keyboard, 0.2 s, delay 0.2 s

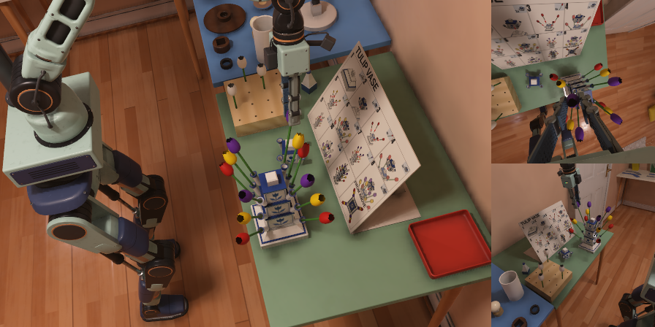R -14 913 755, -4 96 -27, 27 -25 -93, 27. Base. Camera 1212, -11 82 56, 99 13 0

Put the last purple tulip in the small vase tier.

> a1 f13 s4 x5
